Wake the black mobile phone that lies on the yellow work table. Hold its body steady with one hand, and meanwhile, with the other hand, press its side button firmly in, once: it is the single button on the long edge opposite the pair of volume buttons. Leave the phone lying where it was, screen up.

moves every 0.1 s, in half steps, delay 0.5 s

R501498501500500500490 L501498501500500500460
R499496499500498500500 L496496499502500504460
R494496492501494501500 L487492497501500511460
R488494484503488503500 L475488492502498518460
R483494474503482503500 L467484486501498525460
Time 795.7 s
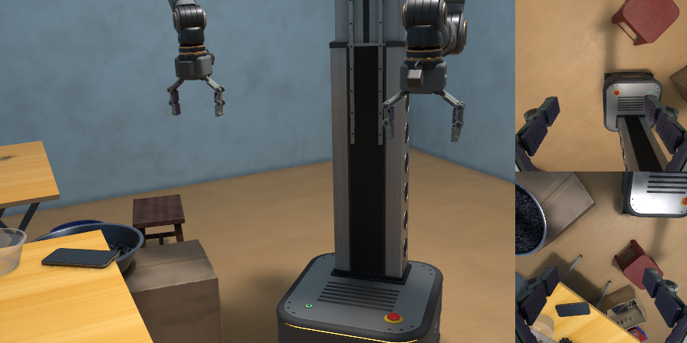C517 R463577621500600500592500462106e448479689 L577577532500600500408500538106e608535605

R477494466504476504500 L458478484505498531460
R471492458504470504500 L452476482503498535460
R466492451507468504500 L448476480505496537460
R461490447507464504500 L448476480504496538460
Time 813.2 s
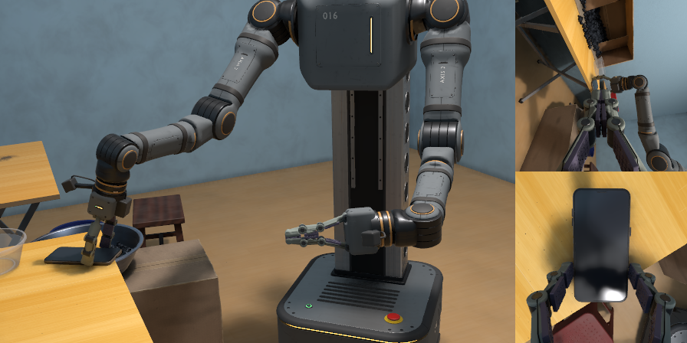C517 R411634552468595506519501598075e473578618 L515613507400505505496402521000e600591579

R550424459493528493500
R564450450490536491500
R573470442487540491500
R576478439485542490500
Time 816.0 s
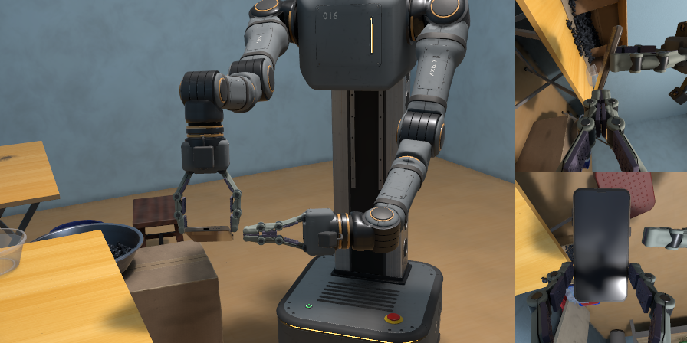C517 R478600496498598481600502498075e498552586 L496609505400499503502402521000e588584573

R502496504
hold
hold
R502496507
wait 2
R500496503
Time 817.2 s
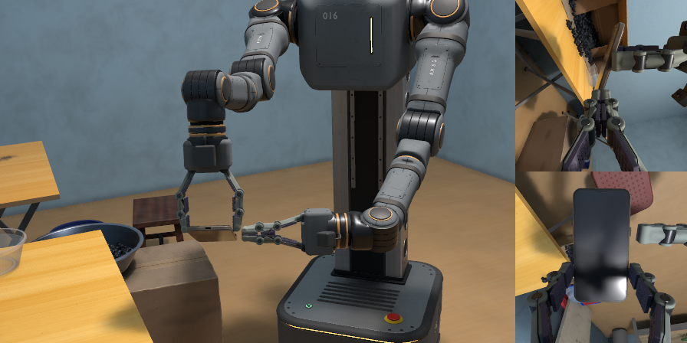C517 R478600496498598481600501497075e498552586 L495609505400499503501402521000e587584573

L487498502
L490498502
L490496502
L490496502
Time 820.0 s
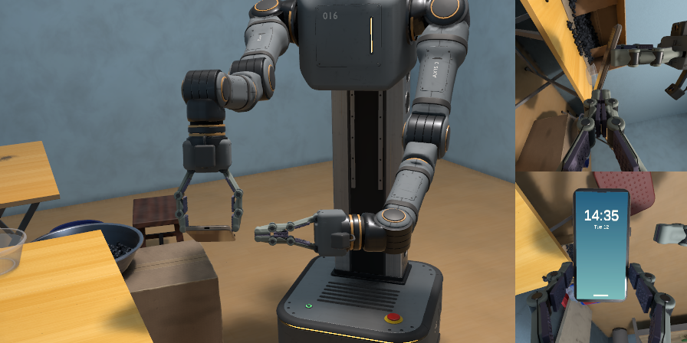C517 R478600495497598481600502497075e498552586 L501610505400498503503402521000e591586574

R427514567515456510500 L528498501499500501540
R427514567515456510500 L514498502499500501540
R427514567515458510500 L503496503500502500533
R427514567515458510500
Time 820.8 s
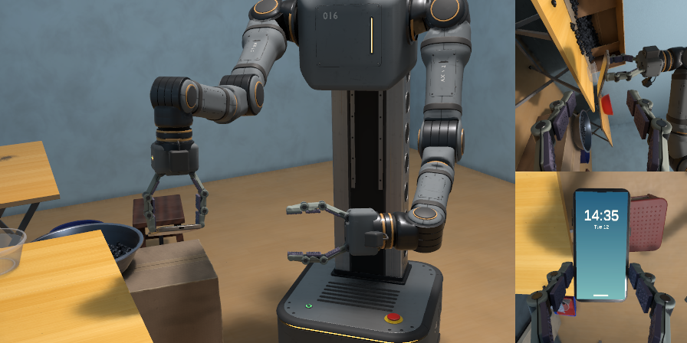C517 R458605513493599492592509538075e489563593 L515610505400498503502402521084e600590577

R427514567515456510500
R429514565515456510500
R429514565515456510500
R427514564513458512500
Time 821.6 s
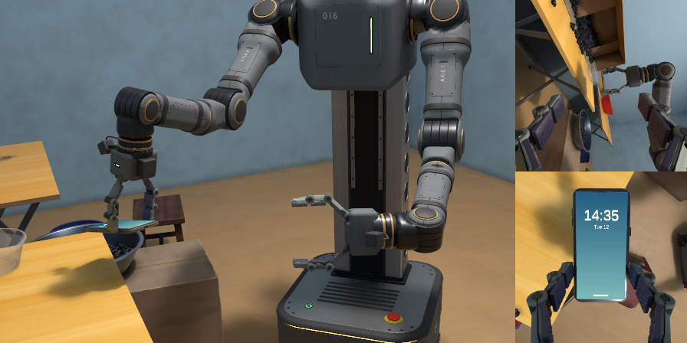C517 R434610534483598502562509578075e480570604 L515610505400498503502402521096e600590577

R452560545509470508500
R472580529506482505500
R489582512
R499572504
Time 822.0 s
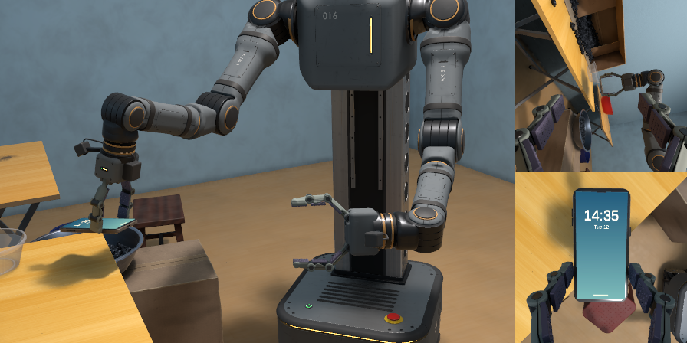C517 R419614546474596505536505593075e473575613 L515610505400498503502402521096e600590577

R503548500
R506528500
R503510500
hold
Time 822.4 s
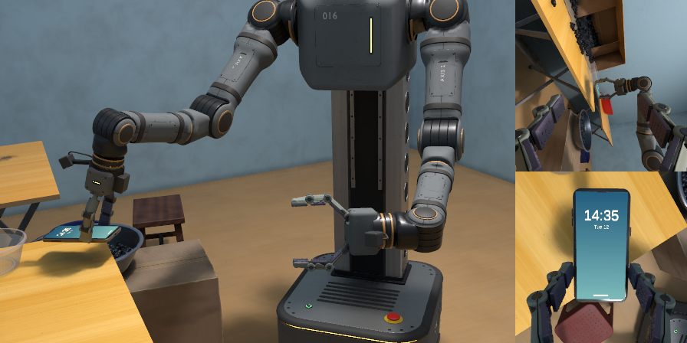C517 R411623553470595506520500598075e472577618 L515610505400498503502402521096e600590577

hold
hold
hold
R501496501500500500500
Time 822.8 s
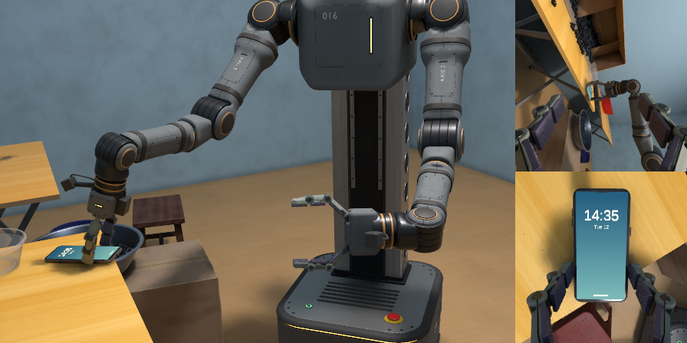C517 R411634553469595506519499598075e473578618 L515610505400498503502402521096e600590577

hold
hold
hold
R501498501500500500521
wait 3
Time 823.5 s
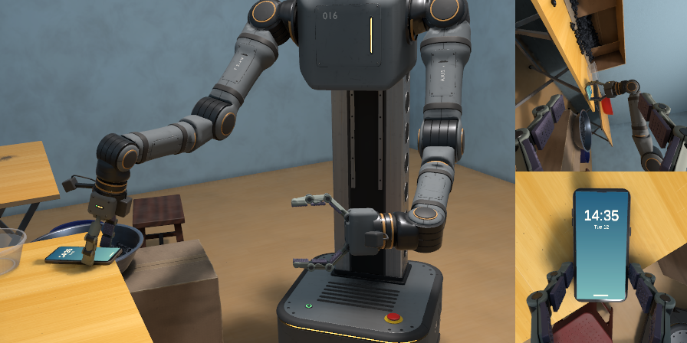C517 R411634553468595506519500598075e473578618 L515610505400498503502402521096e600590577

hold
hold
R501496501
R501488501
R501476501
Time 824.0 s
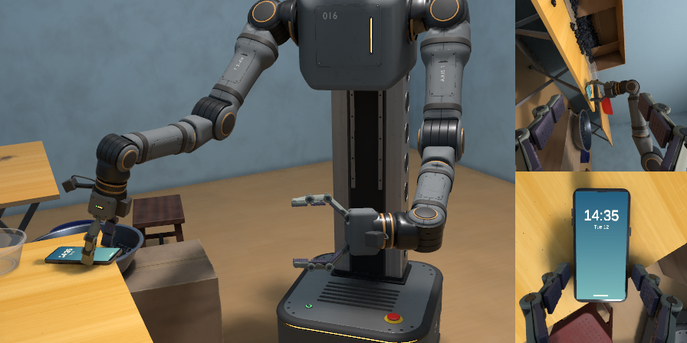C517 R411634553468595506519500598094e473578618 L515610505400498503502402521096e600590577

R503458503
R504440504
R509422511
R515408516
R518408519
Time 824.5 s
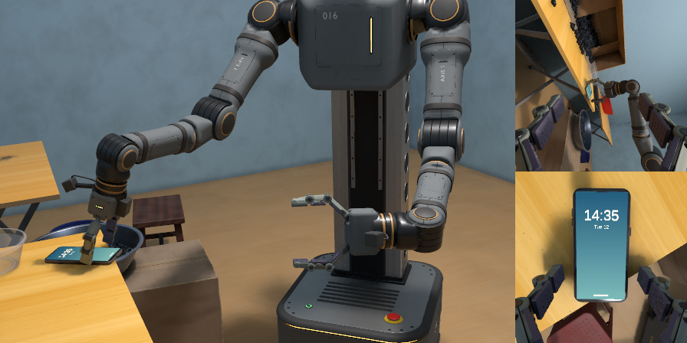C517 R411634553468595506519500598096e473578618 L515610505400498503502402521096e600590577

R520416520
R517434517501500499500
R514450515
R509468508
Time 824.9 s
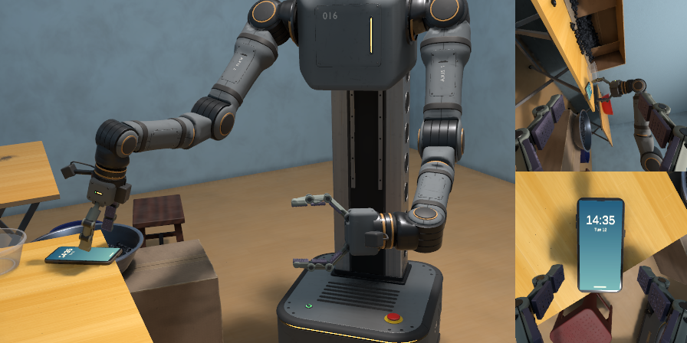C517 R411625553468595506519501598096e472579619 L515610505400498503502402521096e600590577

hold
hold
hold
hold
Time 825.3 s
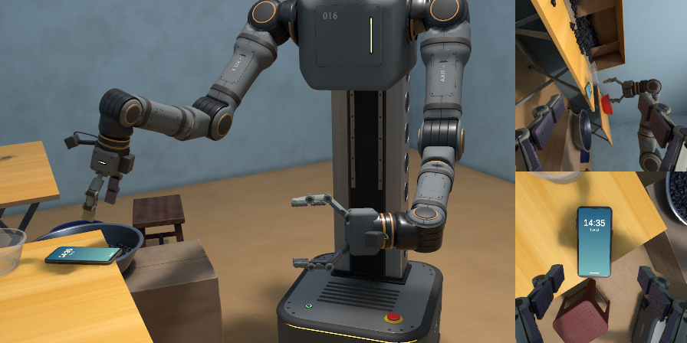C517 R414610557468595505519501598096e470579622 L515610505400498503502402521096e600590576

hold
hold
R501498499
hold
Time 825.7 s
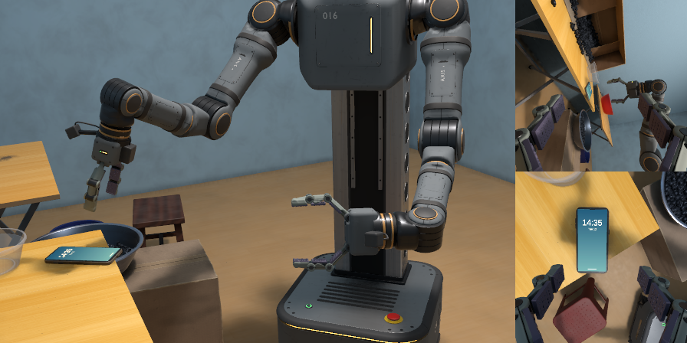C517 R415607557469595506519500598096e470579622 L515610505400498503502402521096e600590577

hold
hold
hold
hold
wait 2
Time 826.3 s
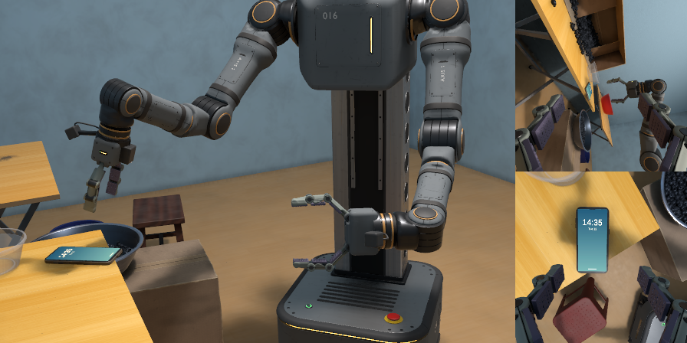C517 R415607557469595506519500598096e470578622 L515610505400498503502402521096e600590577

hold
hold
hold
hold
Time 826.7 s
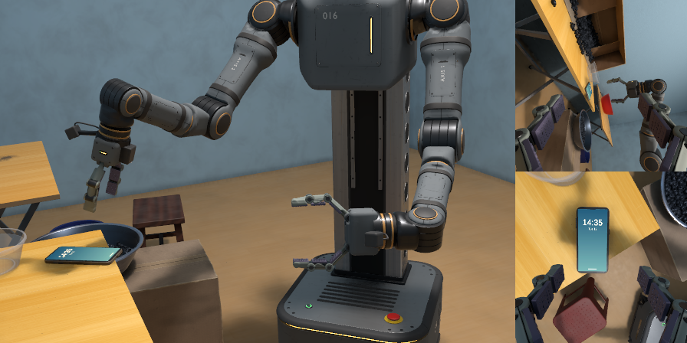C517 R415607557469595506519500598096e470578622 L515610505400498503502402521096e600590577

hold
hold
hold
hold
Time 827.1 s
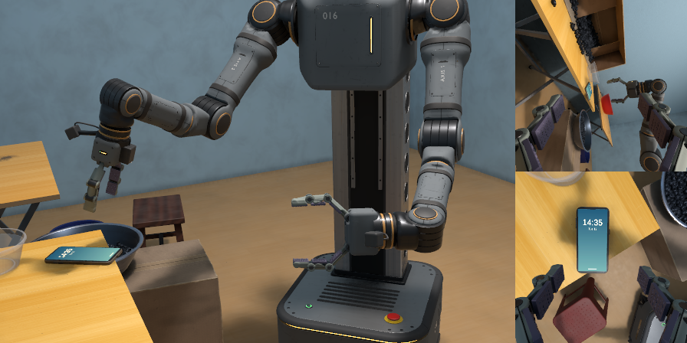C517 R415607557469595506519500598096e470578622 L515610505400498503502402521096e600590577

done
